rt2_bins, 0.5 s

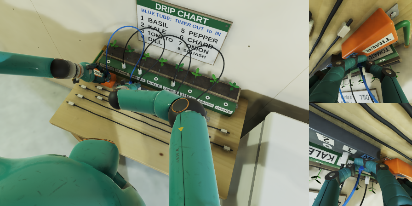R 541 134 772, 69 18 -70, -47 85 -24, 0, tips 0 -9 144, 12 -6 141, -12 12 146. L 541 262 784, 61 -34 -71, 68 69 24, 0, tips 0 8 144, 12 6 141, -12 -13 146. Base. Camera 91 -140 1567, 45 15 -88, 38 -92 3

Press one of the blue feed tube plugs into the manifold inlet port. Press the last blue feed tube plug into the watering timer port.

0 128 128 135 128 128 129 255 128 104 142 128 137 133 128 150 138 128 128 134 128 128 128 255 128 152 142 128 118 134 128 105 139 128 128 128
